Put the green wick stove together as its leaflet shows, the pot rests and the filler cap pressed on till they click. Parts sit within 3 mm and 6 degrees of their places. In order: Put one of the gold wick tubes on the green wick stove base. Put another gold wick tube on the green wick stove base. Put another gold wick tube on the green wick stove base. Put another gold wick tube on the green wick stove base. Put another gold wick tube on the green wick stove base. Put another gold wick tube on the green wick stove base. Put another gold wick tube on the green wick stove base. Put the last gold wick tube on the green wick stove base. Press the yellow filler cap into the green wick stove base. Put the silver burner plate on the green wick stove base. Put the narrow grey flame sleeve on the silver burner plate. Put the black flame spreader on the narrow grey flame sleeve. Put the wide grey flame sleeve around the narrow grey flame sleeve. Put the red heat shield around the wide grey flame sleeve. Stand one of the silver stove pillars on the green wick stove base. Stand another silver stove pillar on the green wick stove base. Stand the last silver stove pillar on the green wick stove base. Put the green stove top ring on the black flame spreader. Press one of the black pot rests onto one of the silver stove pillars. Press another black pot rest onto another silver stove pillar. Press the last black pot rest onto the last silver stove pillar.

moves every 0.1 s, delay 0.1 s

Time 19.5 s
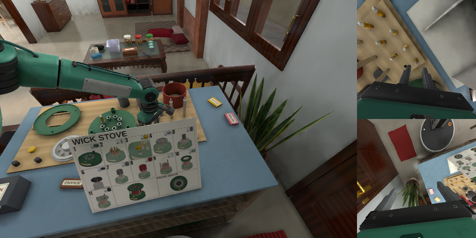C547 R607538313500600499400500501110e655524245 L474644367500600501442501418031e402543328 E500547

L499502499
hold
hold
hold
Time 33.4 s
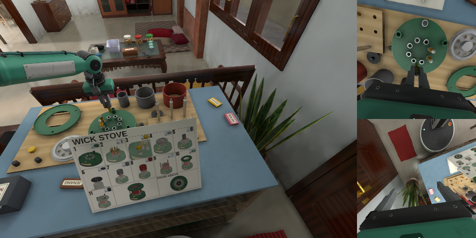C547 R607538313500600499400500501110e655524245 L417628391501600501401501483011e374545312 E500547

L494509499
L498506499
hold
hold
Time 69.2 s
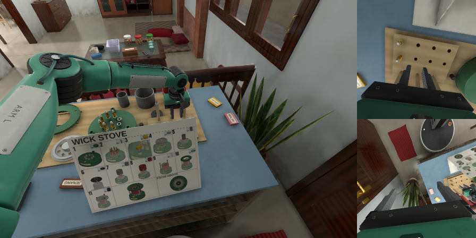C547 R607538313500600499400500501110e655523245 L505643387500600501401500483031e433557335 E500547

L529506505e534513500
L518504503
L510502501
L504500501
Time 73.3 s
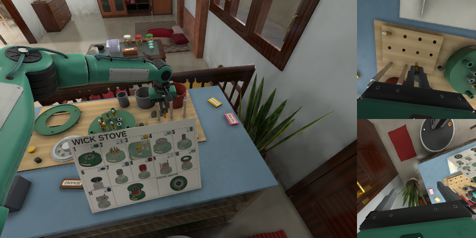C547 R607538313500600499400500501110e655524245 L479633388501600502401501483011e407548330 E500547

L444486498
L444488498e463494483
L443490497e465494482
L443491497e467495481
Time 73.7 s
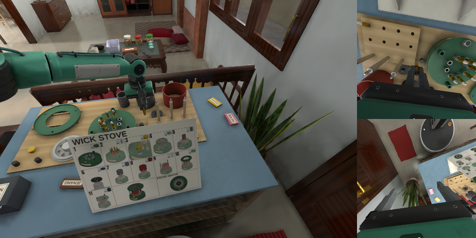C547 R607538313500600499400500501110e655524245 L455628388501600501401501483011e390545323 E500547

L446495497e471498482
L451499498
L462503498
L476509498
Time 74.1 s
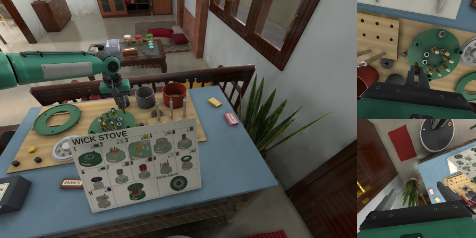C547 R607538313500600499400500501110e655524245 L433627388501600501401501483011e378545315 E500547

L489511499
L497509499
L499505499
hold
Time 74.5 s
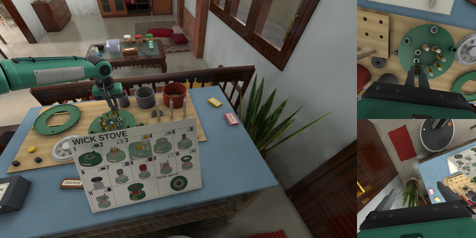C547 R607538313500600499400500501110e655524245 L429631388500600501401501483011e377548314 E500547

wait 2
L500499499
hold
L501499499
L501499499
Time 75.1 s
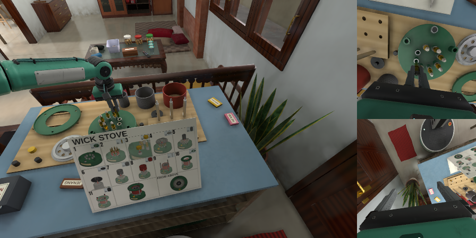C547 R607538313500600499400500501110e655524245 L429631388500600501401501483011e377548315 E500547

hold
hold
L500506499
L499512499
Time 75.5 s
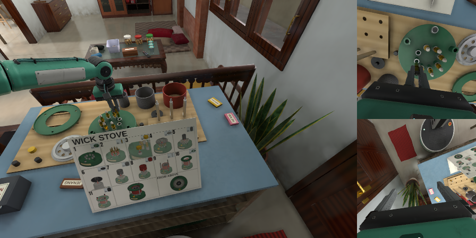C547 R607538313500600499400500501110e655524245 L429632388500600501401501483011e377548315 E500547

L499512499
L499509499
L500509498
L500511498e505502504
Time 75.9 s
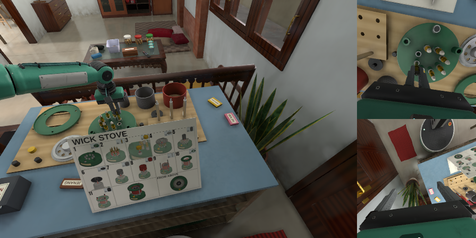C547 R607538313500600499400500501110e655524245 L429637388500600501401501483011e377551315 E500547

L500511499e505503504
L499509499
L499505499
hold
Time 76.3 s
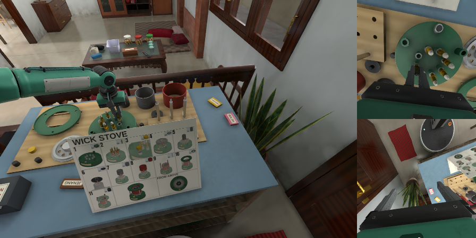C547 R607538313500600499400500501110e655524245 L429642388500600501401501483011e378552316 E500547

hold
L499500499501500500510
L499500499500500500509
hold
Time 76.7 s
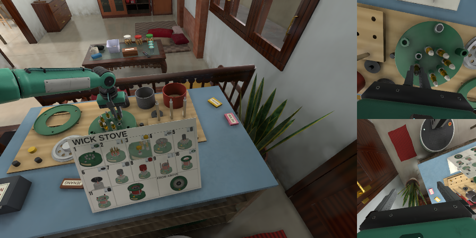C547 R607538313500600499400500501110e655524245 L429642388500600502401501483020e378552316 E500547

hold
L500496499
L500490499
L500483499
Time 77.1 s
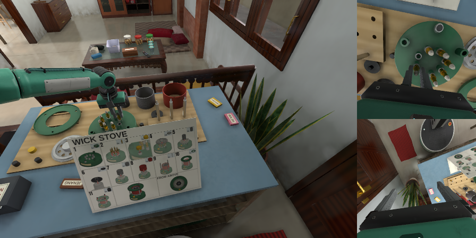C547 R607538313500600499400500501110e655524245 L429640388500600501401501483020e378552316 E500547

L499479499
L504477498
L512478497
L524481496e512488507
